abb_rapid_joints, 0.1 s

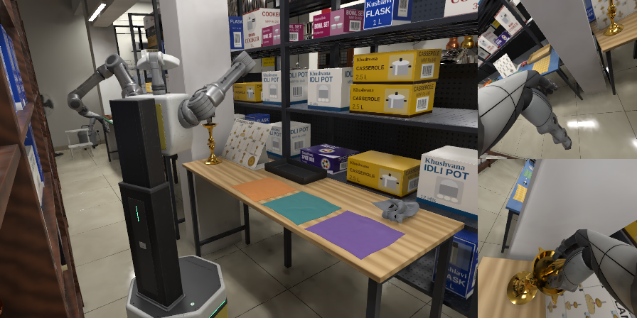R joints 118 34 -108 115 63 -41 87, 570 129 278, 0 -1 -100, 78 62 0, 37, tips 14 24 134, 25 77 136, 6 77 135, -10 43 71. L joints 136 75 94 102 -105 -84 -147, 100 652 269, 0 0 -100, -100 0 0, 104, tips 9 10 133, 25 -112 135, 7 -113 135, -11 -113 131. Torso joints 729. Base. Camera -986 -1153 597, 79 54 -28, 55 -83 -6
T_ROB_R: MoveAbsJ [117.8,33.5,-107.9,115.4,62.5,-40.5,86.9], vmax, fine, tool0;
T_ROB_R: g_MoveTo 37.2;
T_ROB_R: Set_thumb [14.2,23.9,134.2];
T_ROB_R: Set_index [25.5,77.2,135.6];
T_ROB_R: Set_middle [6.4,77.4,135.4];
T_ROB_R: Set_ring [-10.3,43.3,70.9];
T_ROB_L: MoveAbsJ [136.2,75.1,93.6,102.1,-104.8,-84.1,-147.3], vmax, fine, tool0;
T_ROB_L: g_MoveTo 103.7;
T_ROB_L: Set_thumb [8.8,9.9,133.1];
T_ROB_L: Set_index [24.9,-112.5,134.8];
T_ROB_L: Set_middle [6.5,-112.5,135.3];
T_ROB_L: Set_ring [-11.3,-113.2,131.3];
Set_torso [729.3];
Set_base [0.0,0.0,0.0];

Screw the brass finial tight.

T_ROB_R: MoveAbsJ [118.4,35.1,-110.4,113.5,68.6,-27.4,67.1], vmax, fine, tool0;
T_ROB_R: Set_thumb [13.7,24.1,134.2];
T_ROB_R: Set_index [25.5,77.3,135.6];
T_ROB_R: Set_ring [-10.3,43.2,70.8];
T_ROB_L: MoveAbsJ [136.2,75.2,93.6,102.0,-104.8,-84.0,-147.3], vmax, fine, tool0;
Set_base [0.1,0.2,0.0];
